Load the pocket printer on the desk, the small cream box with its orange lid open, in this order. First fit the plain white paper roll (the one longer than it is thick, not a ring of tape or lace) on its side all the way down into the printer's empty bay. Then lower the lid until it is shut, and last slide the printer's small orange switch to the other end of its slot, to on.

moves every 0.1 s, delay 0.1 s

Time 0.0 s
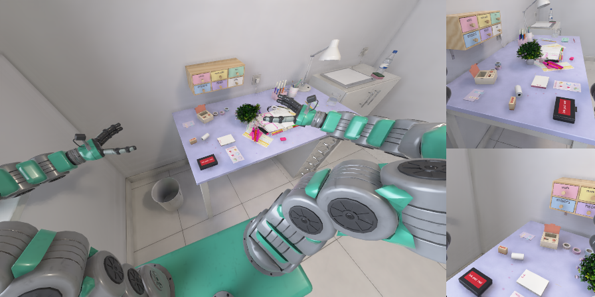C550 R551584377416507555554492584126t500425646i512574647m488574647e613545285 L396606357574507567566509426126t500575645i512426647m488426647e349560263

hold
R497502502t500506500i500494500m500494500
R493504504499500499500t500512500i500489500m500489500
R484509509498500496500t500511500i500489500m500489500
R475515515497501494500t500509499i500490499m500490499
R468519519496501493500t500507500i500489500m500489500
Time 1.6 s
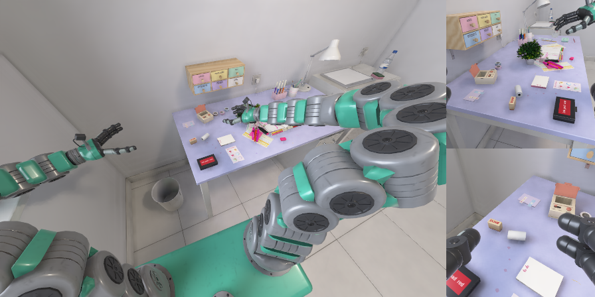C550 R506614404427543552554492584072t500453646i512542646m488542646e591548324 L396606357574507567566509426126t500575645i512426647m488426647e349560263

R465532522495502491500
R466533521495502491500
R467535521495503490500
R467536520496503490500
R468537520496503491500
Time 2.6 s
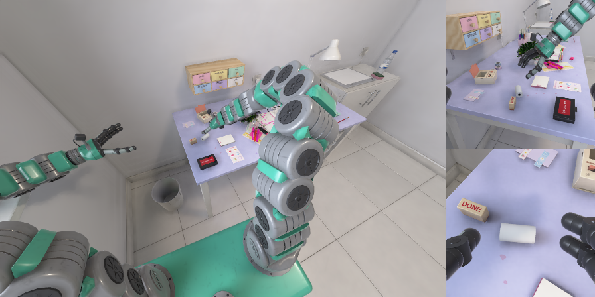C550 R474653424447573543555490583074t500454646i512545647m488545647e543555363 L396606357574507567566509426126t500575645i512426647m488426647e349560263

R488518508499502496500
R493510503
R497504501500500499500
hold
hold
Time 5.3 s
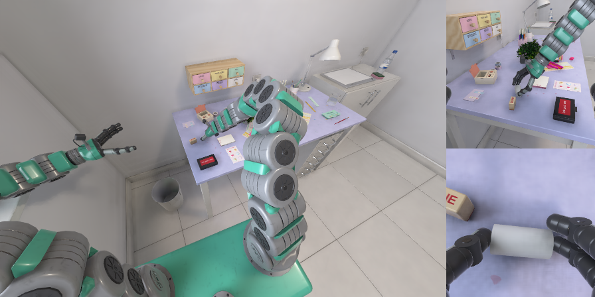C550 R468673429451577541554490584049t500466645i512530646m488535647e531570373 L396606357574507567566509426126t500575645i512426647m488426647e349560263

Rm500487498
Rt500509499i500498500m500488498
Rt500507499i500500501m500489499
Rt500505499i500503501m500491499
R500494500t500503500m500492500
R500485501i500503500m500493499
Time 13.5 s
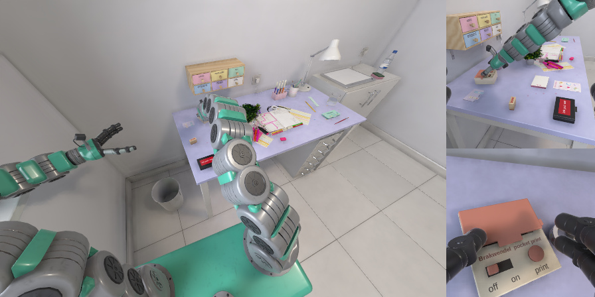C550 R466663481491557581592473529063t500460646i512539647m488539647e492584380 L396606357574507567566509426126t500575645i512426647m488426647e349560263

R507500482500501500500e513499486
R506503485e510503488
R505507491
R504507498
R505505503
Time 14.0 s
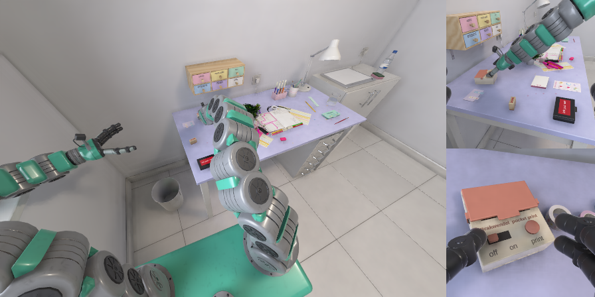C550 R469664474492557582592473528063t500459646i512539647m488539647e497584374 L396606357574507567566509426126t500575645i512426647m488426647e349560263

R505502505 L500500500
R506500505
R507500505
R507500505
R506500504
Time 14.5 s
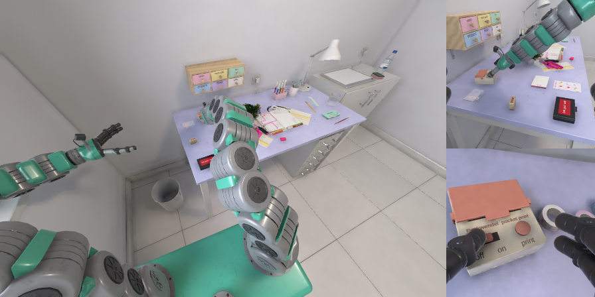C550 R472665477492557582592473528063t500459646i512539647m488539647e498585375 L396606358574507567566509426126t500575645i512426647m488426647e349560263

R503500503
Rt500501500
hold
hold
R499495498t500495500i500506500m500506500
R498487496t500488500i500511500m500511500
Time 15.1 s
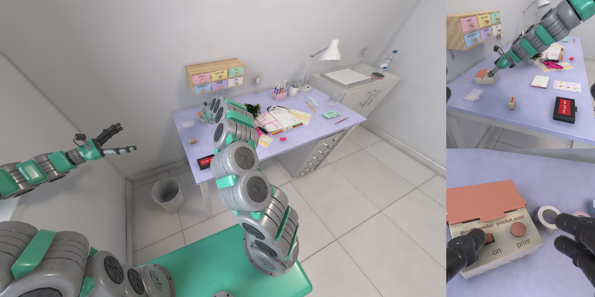C550 R473665477492557582592473528063t500459646i512539647m488539647e499585376 L396606358574507567566509426126t500575645i512426647m488426647e349560263

R498474491
R499464487t500493500
R499457486t500498500
R501460485
R502467489
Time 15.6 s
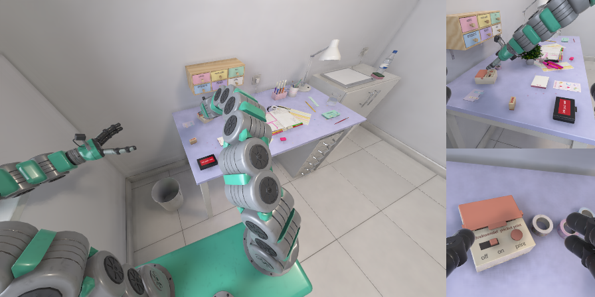C550 R472651472492557582592473528085t500448646i512550647m488550647e504572373 L396606357574507567566509426126t500575645i512426647m488426647e349560263

R502481493
R500491497
hold
hold
hold
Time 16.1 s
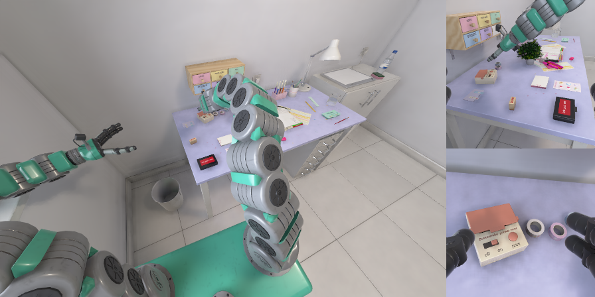C550 R473641469492557582592473528085t500448646i512550647m488550647e507563371 L396606358574507567566509426126t500575645i512426647m488426647e349560263

hold
hold
hold
hold
hold
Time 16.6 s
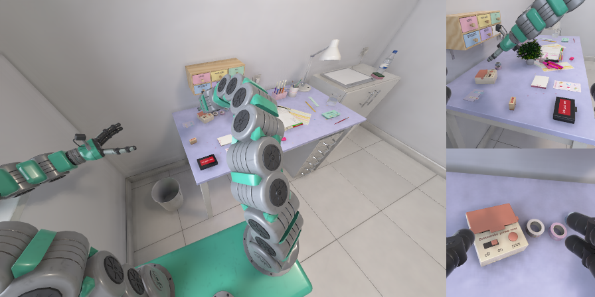C550 R473641469492557582592473528085t500448646i512550647m488550647e507563371 L396606358574507567566509426126t500575645i512426647m488426647e349560263

hold
hold
hold
hold
hold
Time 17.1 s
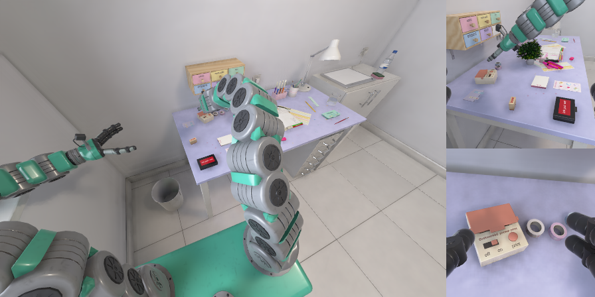C550 R473641469492557582592473528085t500448646i512550647m488550647e507563371 L396606358574507567566509426126t500575645i512426647m488426647e349560263

done
